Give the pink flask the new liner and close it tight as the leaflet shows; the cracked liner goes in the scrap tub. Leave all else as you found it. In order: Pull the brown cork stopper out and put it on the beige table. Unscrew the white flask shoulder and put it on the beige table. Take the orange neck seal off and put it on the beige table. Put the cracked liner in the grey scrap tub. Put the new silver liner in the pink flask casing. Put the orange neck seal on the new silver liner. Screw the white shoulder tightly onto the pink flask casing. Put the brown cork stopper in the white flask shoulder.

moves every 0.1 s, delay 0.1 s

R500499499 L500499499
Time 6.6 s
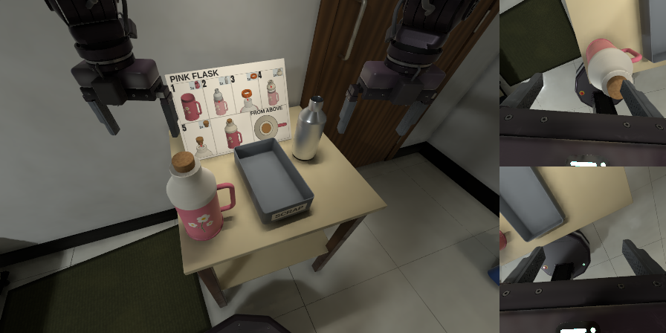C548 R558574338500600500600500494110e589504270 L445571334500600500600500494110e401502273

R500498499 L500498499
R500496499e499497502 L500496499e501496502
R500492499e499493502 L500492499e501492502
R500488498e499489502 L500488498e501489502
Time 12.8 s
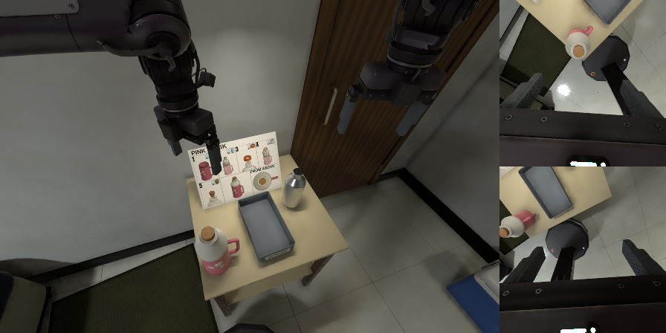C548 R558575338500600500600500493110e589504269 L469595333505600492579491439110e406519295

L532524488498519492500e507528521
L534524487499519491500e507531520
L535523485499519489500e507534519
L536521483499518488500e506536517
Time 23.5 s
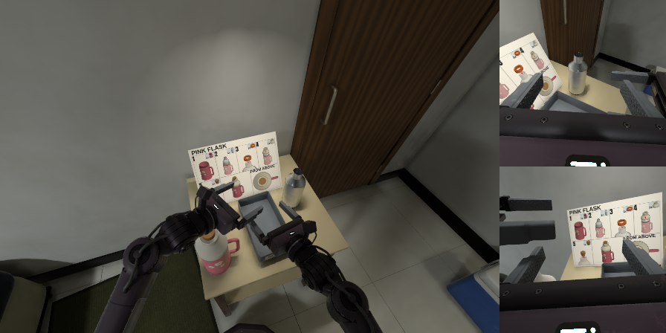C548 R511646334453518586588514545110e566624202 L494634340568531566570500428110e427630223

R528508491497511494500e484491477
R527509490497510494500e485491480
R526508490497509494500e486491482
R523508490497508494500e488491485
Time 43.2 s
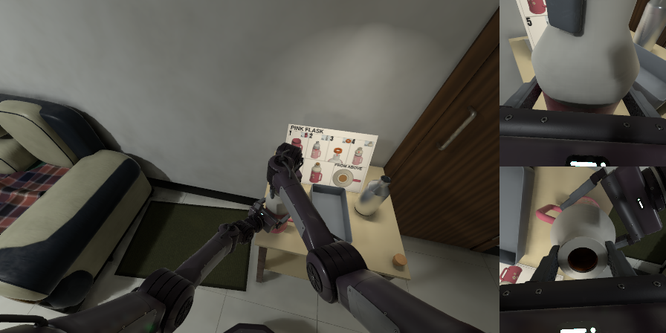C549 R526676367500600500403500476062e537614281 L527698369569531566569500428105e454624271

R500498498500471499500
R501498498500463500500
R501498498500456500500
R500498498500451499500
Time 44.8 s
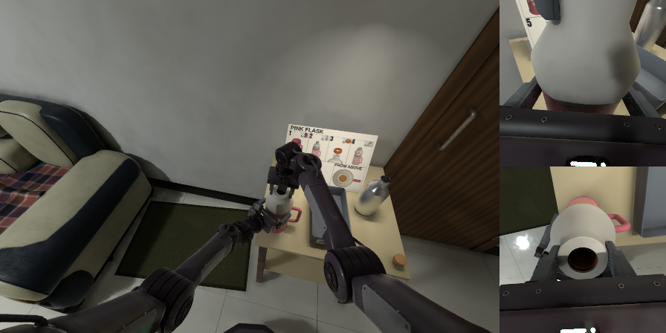C549 R526676368499600500600501494062e546614282 L527698369569531566569501427105e454624272

R500498498500449499500
R500498498500449499500e509483519
R501498498501449499500
R501498498501449499500
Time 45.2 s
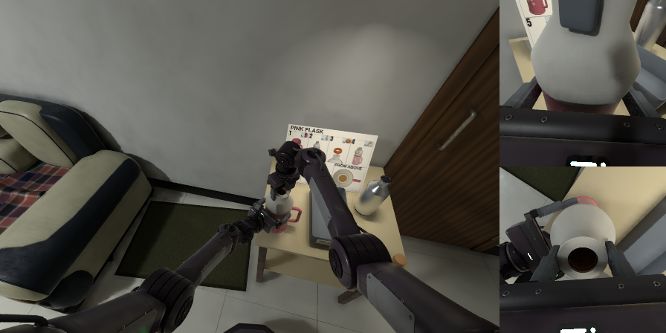C549 R526675368500600500574500567062e550609287 L527698369569531566569501427105e454624272

R500498498500450499500
R500498498500450499500
R500498498501449499500
R501498498501449500500
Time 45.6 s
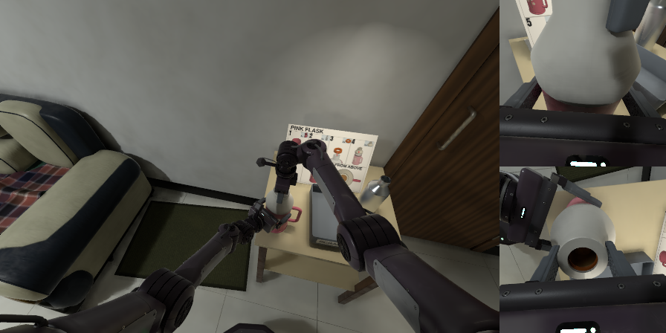C549 R526675367500600500505500600062e553602293 L527698369569531566569501428105e454624272

R501498498500450500500
R500498498500450499500
R500498498501449499500
R501498498501449500500
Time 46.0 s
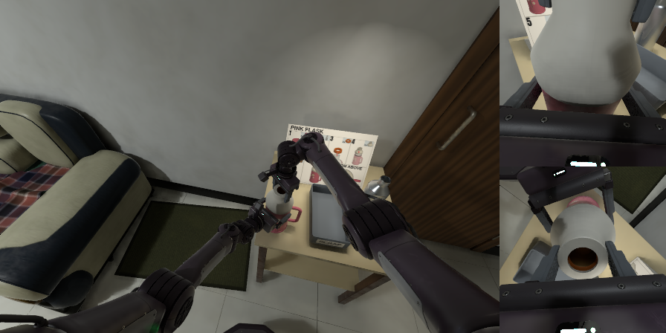C549 R526675367500600500433500574062e555597296 L527698369569531566569500428105e454624272

R501498498500449500500
R500498498500450500500
R500498498500450500500
R500498498500450500500
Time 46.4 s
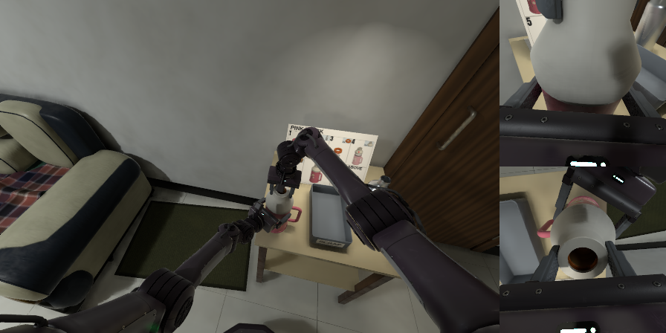C549 R526675367500600500401500514062e555594298 L527698369569531566569500428105e454624272

R500498498500456500500
R500498497500465500515
R500498497500475500500
R500498498500484500500
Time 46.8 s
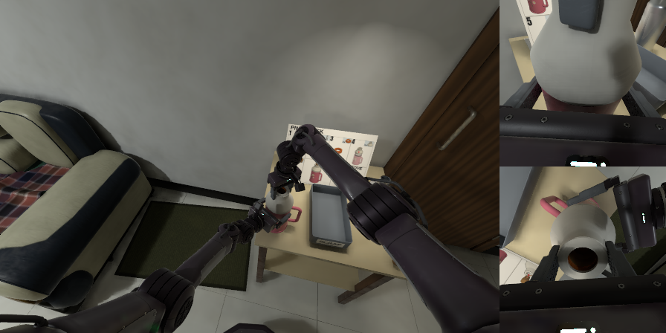C549 R527675367500600500416500446062e556591300 L527698369569531566569500428105e454624271

R500498498500492499500
R499499497
R498499497500500500500
hold
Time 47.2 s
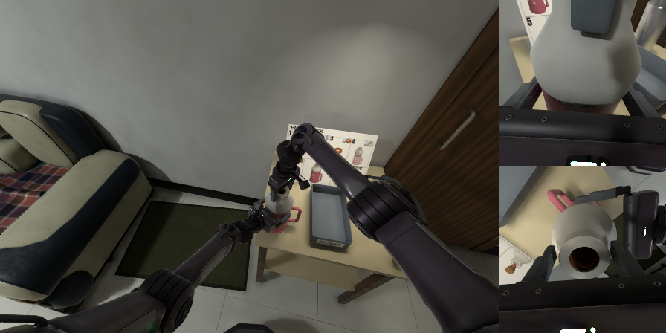C549 R527675368500600500422500437077e556591300 L527698369569531566569500428105e454624271

R500498497
hold
hold
hold
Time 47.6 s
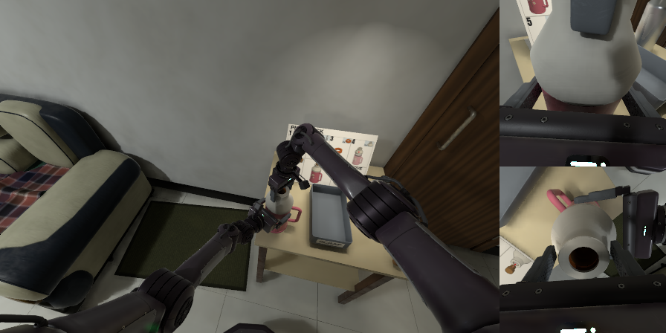C549 R527675368500600500422500437077e556591300 L527698369569531566569500428105e454624271

hold
hold
R499498496
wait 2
R499498497
hold
R499499497500501500500
R500499497500508500500
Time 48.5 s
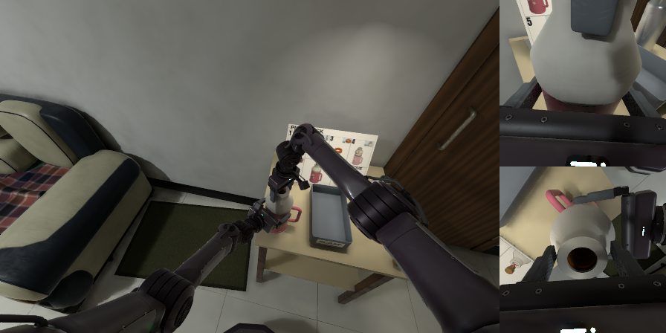C549 R526675367500600500422500437077e556591300 L527698369569531566569500428105e454624271

R500498498500518500500
R500498498500528500500
R499498497501536500500
R500499497501543500500e498508496
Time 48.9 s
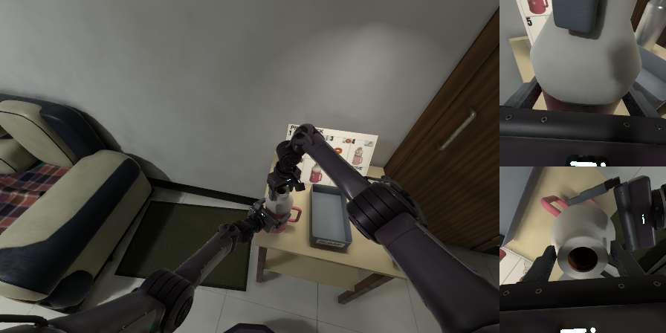C549 R526675367500600500406500466077e556593299 L527698369569531566569500428105e454624271

R500499497500548500500
R499499497500551500500
R500498497500551500500
R500498497500551500500
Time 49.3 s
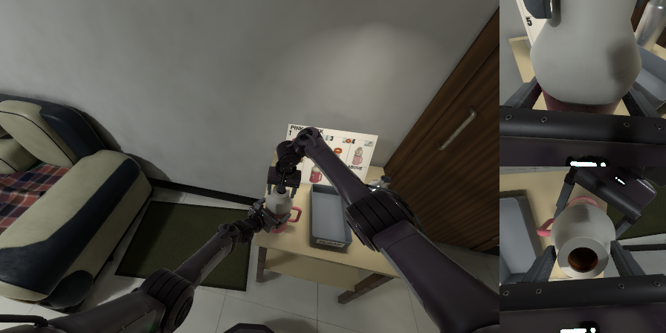C549 R526675367500600500408500539077e555596297 L527698369569531566569500428105e454624271

R499499498501551500500
R499499498501551500500e495509494
R500498497500551500500
R499498497500551500500
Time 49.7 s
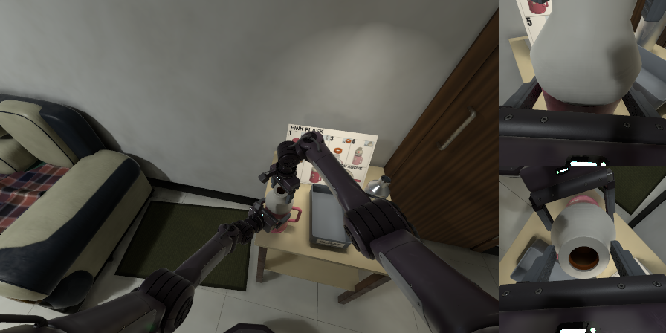C549 R526675367500600500454500589077e554600295 L527698369569531566569500428105e454624272

R500499498500551500500
R499499498500551500500
R499499498501550500500
R500498498501550500500
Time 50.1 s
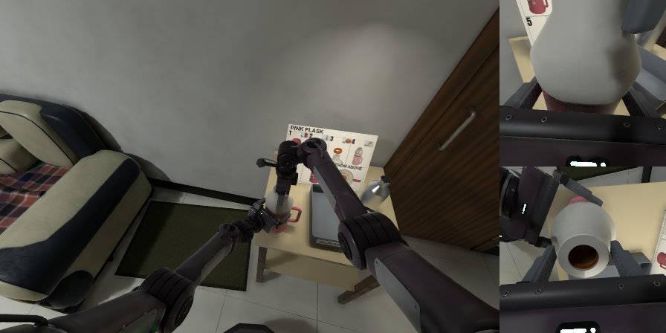C549 R526675367500600500540500592077e551606290 L527698369569531566569500428105e454624272

R500498497500551500500
R499499497500551500500
R499499498501550500500
R499498498501550500500
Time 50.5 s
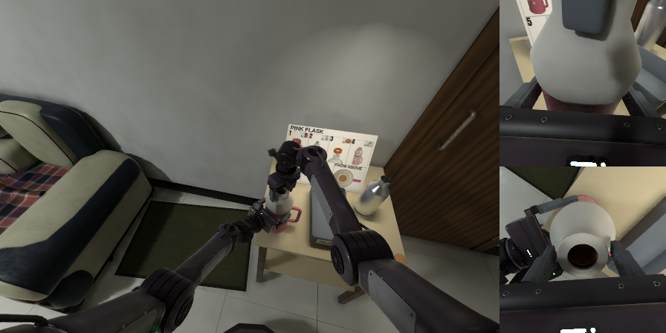C549 R526675367500600500593500536077e548613284 L527698369569531566569500428105e454624272

R500499498500550500500
R499499498500551500500
R499499499501551500500
R500499498501550500500
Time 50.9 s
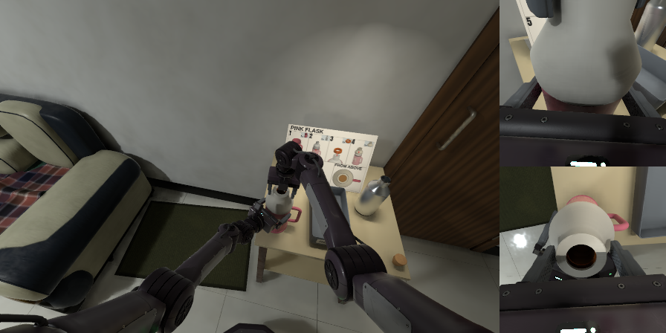C549 R526675367500600500591500459077e545616279 L527698369569531566569500428105e454624272

R500498498501550500500
R500499499500550500500
R500499499500551500500
R499499498500551500500
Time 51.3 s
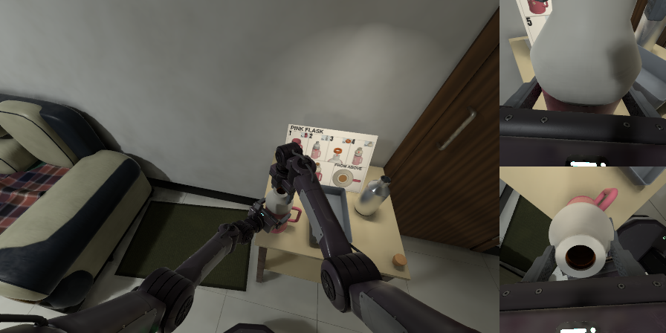C549 R527675367500600500536500407077e543618277 L527698369569531566569500428105e454624272

R499499498501550500500
R500499499501550500500
R500499499500551500500
R500498498500551500500
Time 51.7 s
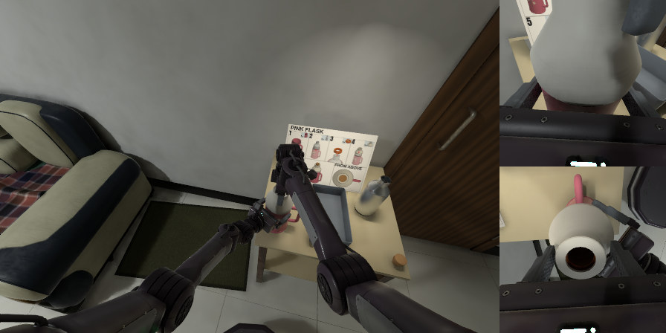C549 R526675367500600500468500405077e542618277 L527698369569531566569500428105e454624272

R500499498500549499500
R500499498500543499500e495493507
R500498498500535500475
R500499498500525500500
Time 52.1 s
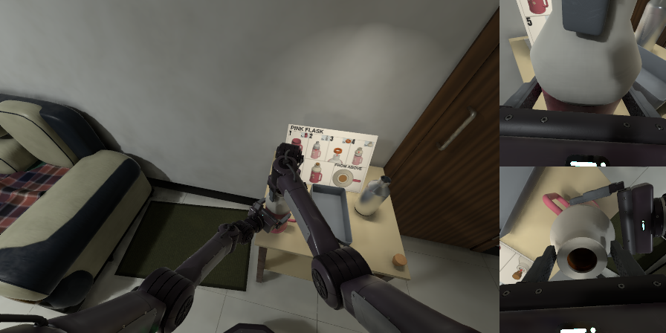C549 R526675367500600500409500458077e539615279 L527698369569531566569500428105e454624272

R500499499500516500500
R500498499500508500500
hold
hold
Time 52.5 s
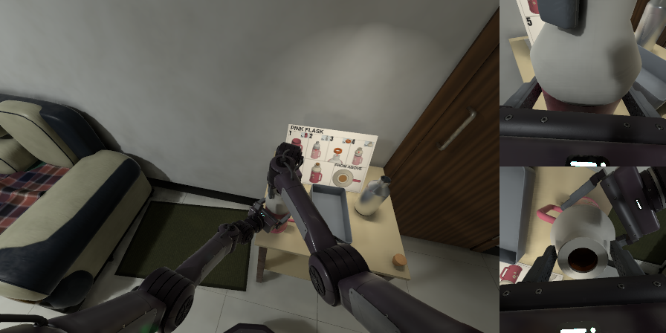C549 R526675367500600500402500478063e538614280 L527698369569531566569500428105e454624272

hold
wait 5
R501499499
hold
hold
